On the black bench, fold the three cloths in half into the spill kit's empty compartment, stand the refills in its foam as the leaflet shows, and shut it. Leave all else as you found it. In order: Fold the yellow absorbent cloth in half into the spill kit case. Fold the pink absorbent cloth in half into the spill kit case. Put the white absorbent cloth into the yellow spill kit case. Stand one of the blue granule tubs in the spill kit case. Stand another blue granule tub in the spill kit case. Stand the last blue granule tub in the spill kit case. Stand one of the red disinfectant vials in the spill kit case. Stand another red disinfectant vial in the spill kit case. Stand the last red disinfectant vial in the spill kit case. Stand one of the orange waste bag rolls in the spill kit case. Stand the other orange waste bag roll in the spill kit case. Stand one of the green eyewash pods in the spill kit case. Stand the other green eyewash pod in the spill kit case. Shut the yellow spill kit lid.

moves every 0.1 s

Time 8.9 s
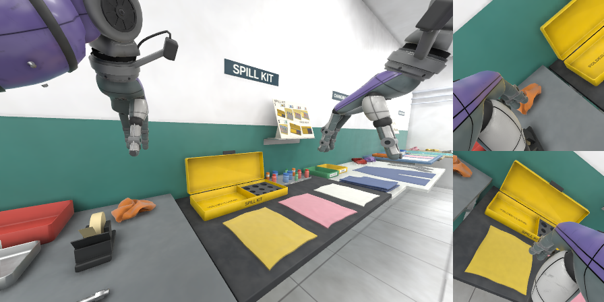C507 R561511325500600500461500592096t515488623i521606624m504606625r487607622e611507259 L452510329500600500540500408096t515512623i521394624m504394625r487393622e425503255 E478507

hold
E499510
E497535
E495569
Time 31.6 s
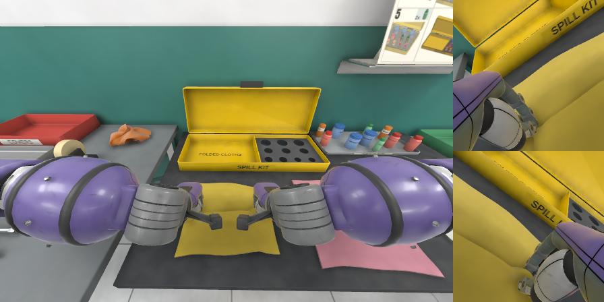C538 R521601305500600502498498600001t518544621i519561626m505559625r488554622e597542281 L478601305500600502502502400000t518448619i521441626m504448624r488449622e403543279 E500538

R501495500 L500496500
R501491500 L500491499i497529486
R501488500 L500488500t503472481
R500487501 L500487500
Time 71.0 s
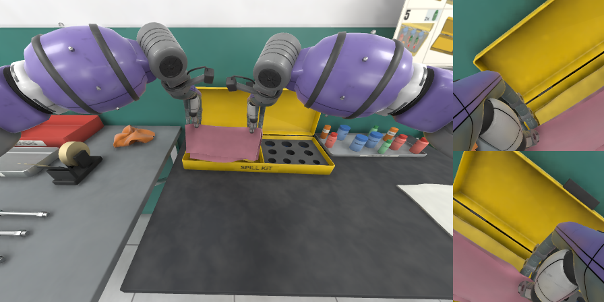C538 R518562355500600501503499600002t516541622i521558625m504558624r488553622e582524290 L474558356500600501497501400001t517459622i521443625m504443625r487447622e413525286 E500538

R500509512 L500509513
R500511510 L499511510
R500512508 L500511508
R499514505 L500514505
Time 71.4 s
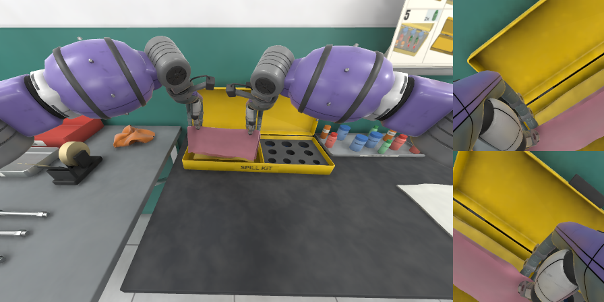C538 R518567358500600501503499600002t516541622i521558625m504558624r488553622e580526291 L474563360500600502497502400001t517459622i521443625m504443625r487447622e415527287 E500538

R500515502 L501516501
R500517500 L500517500
R500516500 L500516500
R500510500 L500510500
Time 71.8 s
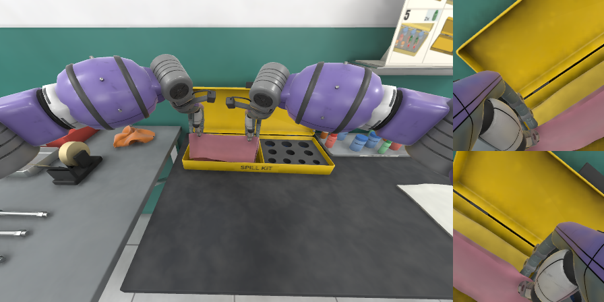C538 R518574359500600502503498600002t516541622i521558625m504558624r488553622e580530291 L474570360500600502497502400001t517459622i521443625m504443625r487447622e414530287 E500538

hold
hold
hold
hold
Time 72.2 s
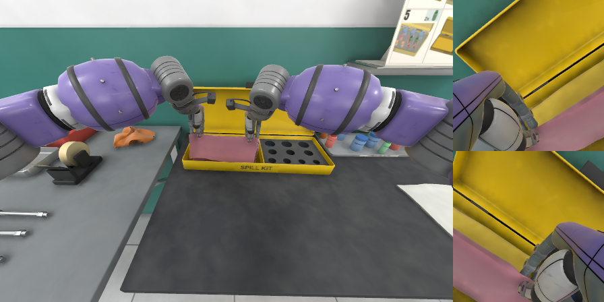C538 R518574359500600502503498600002t516541622i521558625m504558624r488553622e581530291 L474570360500600502497502400001t517459622i521443625m504443625r487447622e414531287 E500538

hold
hold
hold
hold
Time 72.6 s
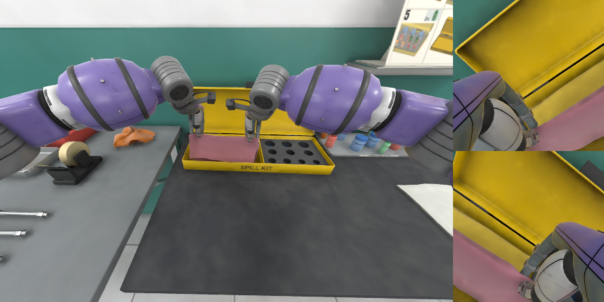C538 R518574359500600502503498600002t516541622i521558625m504558624r488553622e581530291 L474570360500600502497502400001t517459622i521443625m504443625r487447622e414531287 E500538

hold
hold
hold
hold
hold
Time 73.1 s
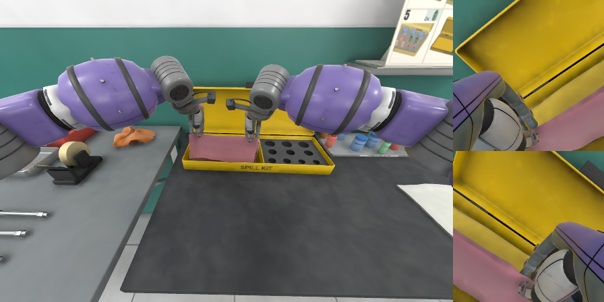C538 R518574359500600502503498600002t516541622i521558625m504558624r488553622e581530291 L474570360500600502497502400001t517459622i521443625m504443625r487447622e414531287 E500538

R501505500 L501506500
R502510502 L502511502
R502510507 L502511507
R501507512 L501509513
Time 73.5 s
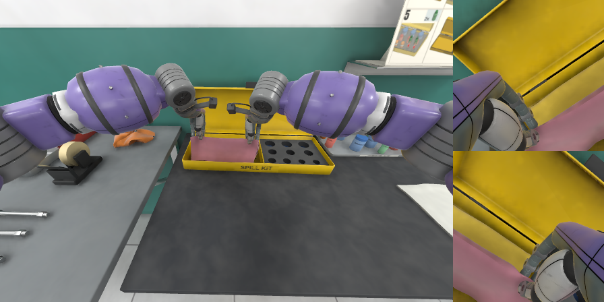C538 R519577361500600502503498600002t516541622i521558625m504558624r488553622e580532291 L475574362500600502497502400001t517459622i521443625m504443625r487447622e415532288 E500538

R500505513 L500507515
R500506514 L500507516
R500507514 L500508516
R500509514 L500510516
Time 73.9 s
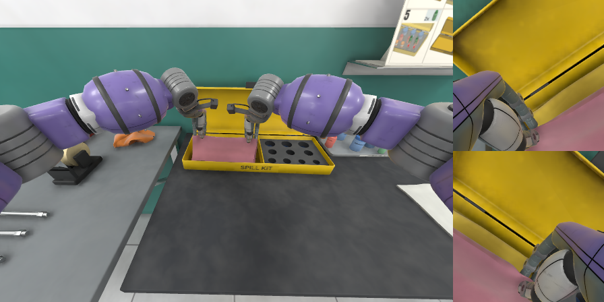C538 R519580367500600501503499600002t516541622i521558625m504558624r488553622e577533293 L475577369500600501497501400001t517459622i521443625m504443625r487447622e420534290 E500538

R500509515 L500512516
R500510515 L500512516
R500511513 L500512515
R500511512 L500513514
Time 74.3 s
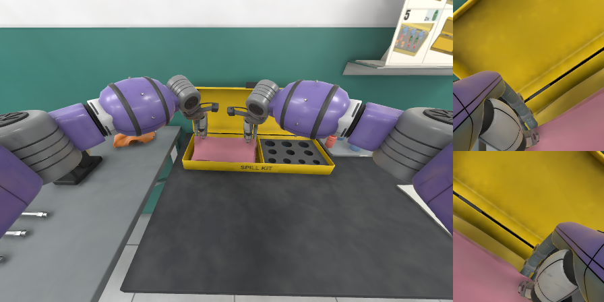C538 R519585373500600501503499600002t516541622i521558625m504558624r488553622e573535294 L475583376500600501497501400001t517459622i521443625m504443625r487447622e425536292 E500538

R500511511 L500513513
R500511511 L500513512
R500511509 L500513510
R500510508 L500512508
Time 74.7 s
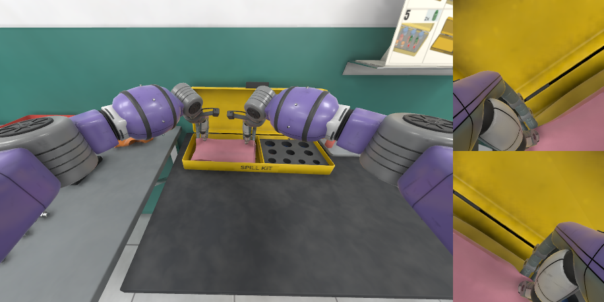C538 R519589377500600501503499600002t516541622i521558625m504558624r488553622e569538295 L475588380500600501497501400001t517459622i521443625m504443625r487447622e429539294 E500538

R500509507 L500511508
R500509506 L500510507
R500506504 L500507504
hold
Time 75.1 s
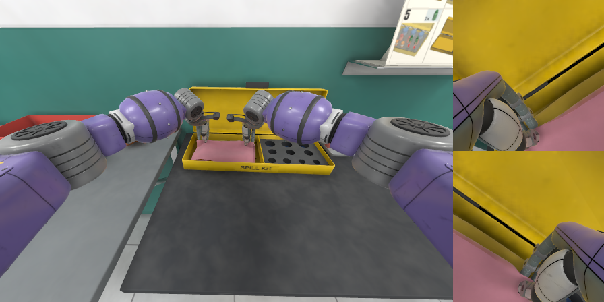C538 R519592379500600502503498600002t516541622i521558625m504558624r488553622e567540296 L475592383500600502497502400001t517459622i521443625m504443625r487447622e432541294 E500538

hold
L500500500
hold
Rt501513495i499490496 Lt500487495m500504498r500499500
R500500501t500504498i500496498m500501499r500505500 Lt500496498i500503498m500499499r500494500
Rt499491501i500505500m500507501r500510500 L500499501t499509501i500494500m500493500r500491500
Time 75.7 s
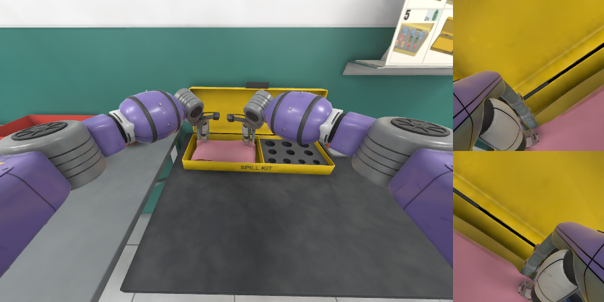C538 R519592379500600502503498600002t516541622i521558625m504558624r488554622e567540296 L475592383500600502497502400001t517459623i521443625m504443625r487447622e432541294 E500538

Rt499485502i500509500m500509501r500509500 Lt498515502i500491501m500490501r500491499
Rt499485502i500510501m500508501r500510500 Lt498515502i500491501m500492501r500490500
Rt500492501i500505500m500504500r500506500 Lt499508501
Rt500498500i500501500
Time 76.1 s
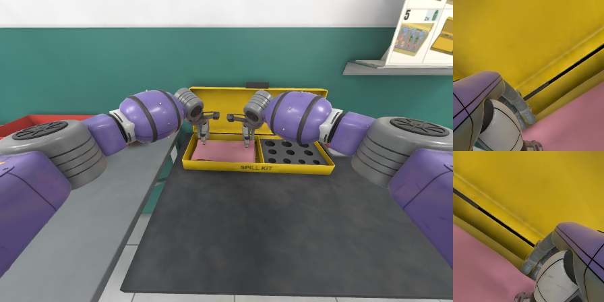C538 R519592379500600502503498600027t515526624i521568625m504567625r488567621e566540296 L475592383500600502497502400025t514473624i521433625m504433626r487433622e433541294 E500538

hold
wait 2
R500499501
hold
R500499501 L500499501
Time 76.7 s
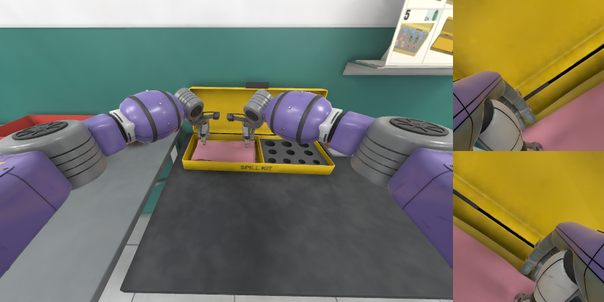C538 R519592380500600502503498600027t515526624i521567625m504568625r488568621e566540296 L475592383500600502497502400027t515474624i521432625m504433626r487432622e433541294 E500538

R500499501
R500497501 L500497500
R500493500 L500494499
R500490499 L500490499
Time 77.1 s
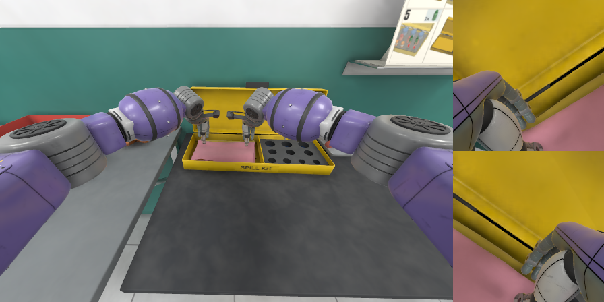C538 R519590380500600502503498600027t515526624i521567625m504568625r488568621e566539296 L475590383500600502497502400027t515474624i521432625m504433626r487432622e433540294 E500538

R500488499 L500488498
R500488499 L500488498
R500488499 L500488499
R500485496t500495500i500505500m500505500r500505500 L500486495t500504500i500496500m500496500r500496500
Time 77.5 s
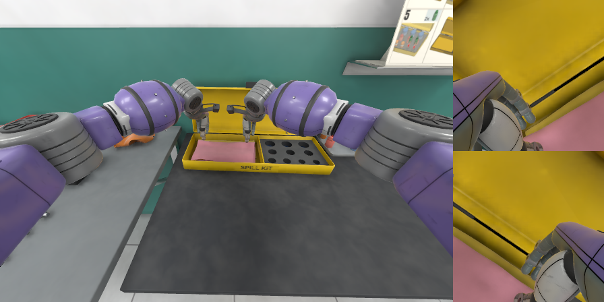C538 R519585379500600502503498600027t515526624i521568625m504568625r488568621e567536296 L475585382500600502497502400027t515474624i521432625m504432626r487432622e432538294 E500538

R500479488t500492500i500508500m500508500r500508500 L500479485t500508500i500492500m500492500r500492500
R500473481500499500500 L500473476500499500500
R501470478 L500470472
R501473476500499500500t500497500i500503500m500502500r500503500 L500473472m500498500r500498500
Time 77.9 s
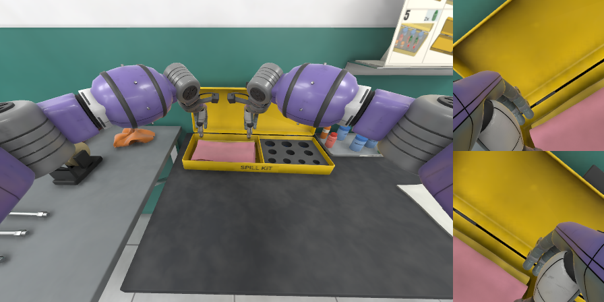C538 R519573371500600503502497600042t515518624i521575625m504576625r488576622e573531294 L475573373500600503498503400042t514482624i521424625m504425626r487424622e424533292 E500538

R500480473499499500500t500492500i500508500m500507500r500508500 L500479470499499500500t501507500i500494500m500493500r500493500
R500485470499499500500t500491500i500509500m500509500r500509500 L500484467t501509500i500491500m500491500r500491500
R500486468i500506500r500506500 L500487466499499500500
R500486467499499500500 L500487466t500504500
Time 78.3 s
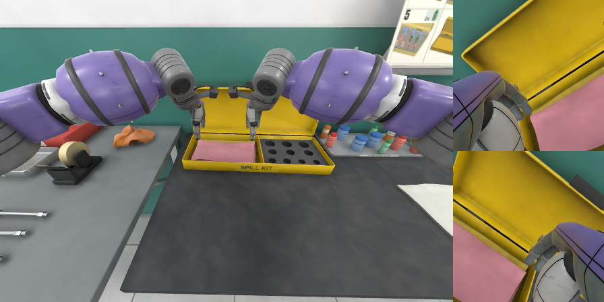C538 R519567360500600503501497600059t515510624i521584625m504584625r488584622e581527291 L475567360500600503499503400058t515489624i521416625m504416626r487416622e415529288 E500538

R500487468499499500500e516489491 L500487467
R501489473 L500489472499499500500e488489492
R501494485 L500493484e495491496
Le499497499
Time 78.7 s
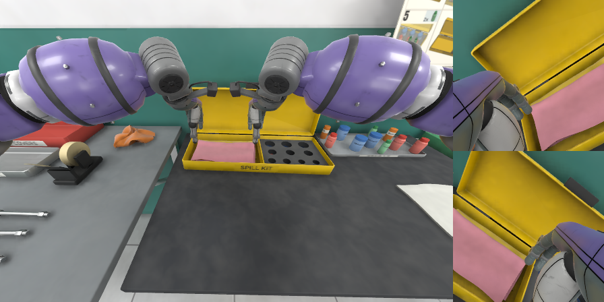C538 R519563349500600502501498600060t515509624i521584625m504585625r488585622e586524288 L475562349500600502500502400060t515491624i521416625m504416626r487415622e410526285 E500538

hold
hold
hold
hold
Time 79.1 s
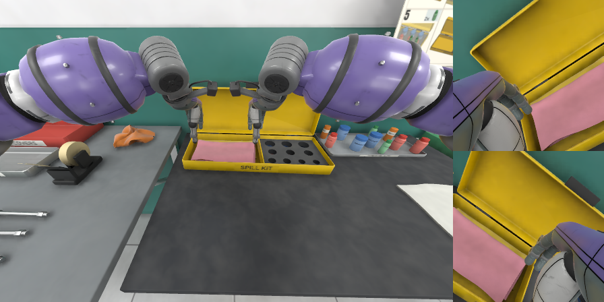C538 R519563349500600502501498600060t515509624i521584625m504585625r488585622e586524288 L475562349500600502500502400060t515491624i521416625m504416626r487415622e411526285 E500538

hold
B500498500
B500495500
B500493500
B499491500
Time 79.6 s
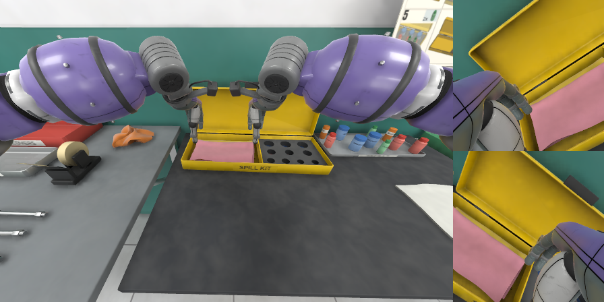C538 R519563349500600502501498600060t515509624i521584625m504585625r488585622e586524288 L475562349500600502500502400060t515491624i521416625m504416626r487415622e411526285 E500538

B499489500
B499487500
B500485500
B500483500
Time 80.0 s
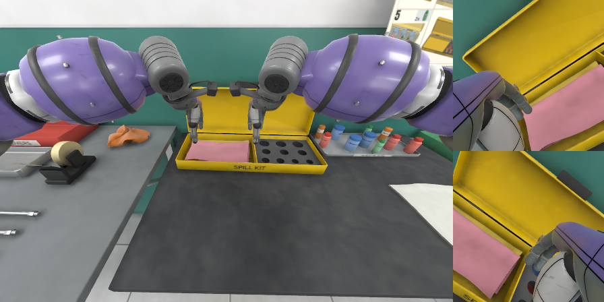C538 R519563349500600502501498600060t515509624i521584625m504585625r488585622e586524288 L475562349500600502500502400060t515491624i521416625m504416626r487415622e411526285 E500538

B499482500
B499480500
B499478500
B499476500
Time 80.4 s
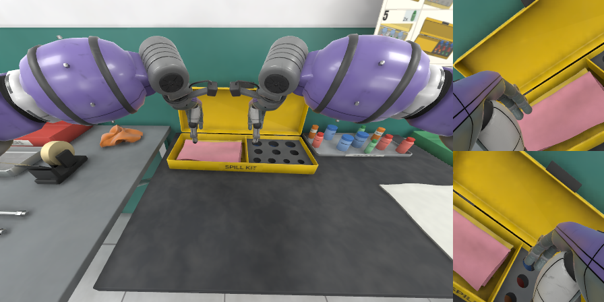C538 R519563349500600502501498600060t515509624i521584625m504585625r488585622e586524288 L475562349500600502500502400060t515491624i521416625m504416626r487415622e411526285 E500538

B498474500
B498473500
L500500499 B498471500
B499470500
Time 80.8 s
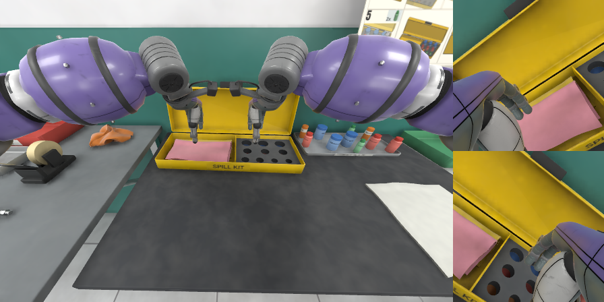C538 R519563349500600502501498600060t515509624i521584625m504585625r488585622e586524288 L475562349500600502500502400060t515491624i521416625m504416626r487415622e411526285 E500538

B499468500
B499466499
B498466499
B498465500
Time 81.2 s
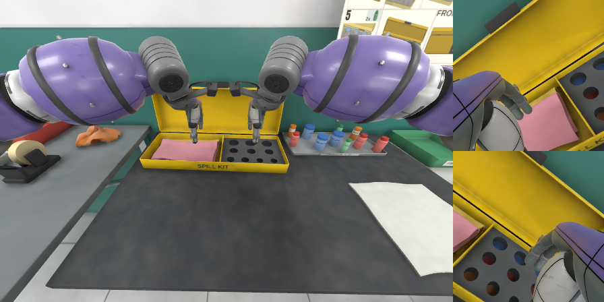C538 R519563349500600502501498600060t515509624i521584625m504585625r488585622e586524288 L475563349500600502500502400060t515491624i521416625m504416626r487415622e411526285 E500538

B498464500
B498462500
B498461500
B498461500
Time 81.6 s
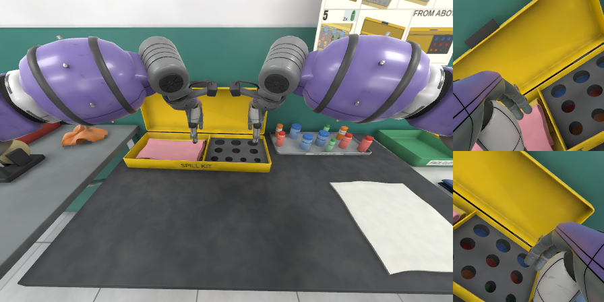C538 R519563349500600502501498600060t515509624i521584625m504585625r488585622e586524288 L475563349500600502500502400060t515491624i521416625m504416626r487415622e410526285 E500538

B498460500
B498460500
R500500500 B498460500
B498459500
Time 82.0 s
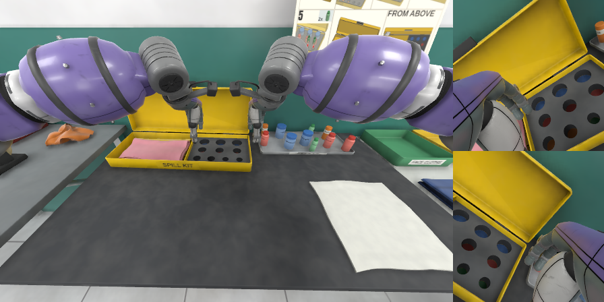C538 R519563349500600502501498600060t515509624i521584625m504585625r488585622e586524288 L475563349500600502500502400060t515491624i521416625m504416626r487415622e411526285 E500538

B498459500
B498459500
B498459500
B498459500
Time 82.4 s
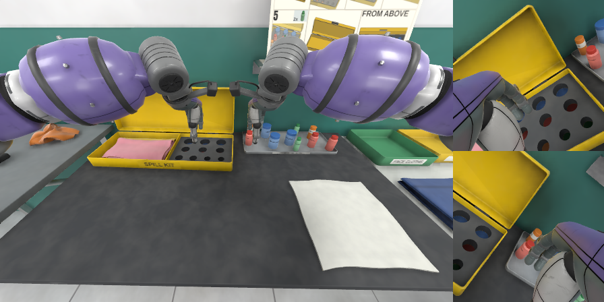C538 R519563349500600502501498600060t515509624i521584625m504585625r488585622e586524288 L475563349500600502500502400060t515491624i521416625m504416626r487415622e411526285 E500538

B498459500
B498459500
B498459499
B498460499
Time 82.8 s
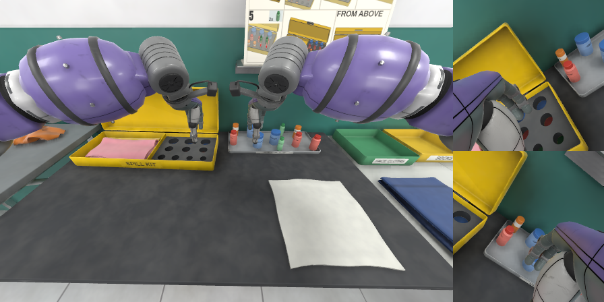C538 R519563349500600502501498600060t515509624i521584625m504585625r488585622e585524288 L475563349500600502500502400060t515491624i521416625m504416626r487415622e410526285 E500538

B498460500
B498462500
B498462500
B498463500
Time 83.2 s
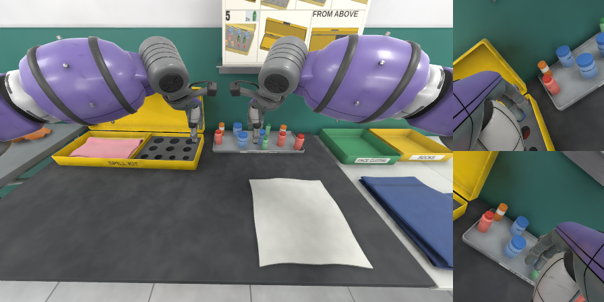C538 R519563349500600502501498600060t515509624i521584625m504585625r488585622e586524288 L475563349500600502500502400060t515491624i521416625m504416626r487415622e411526285 E500538

B498465500
B498466500
B499467500
B499468500
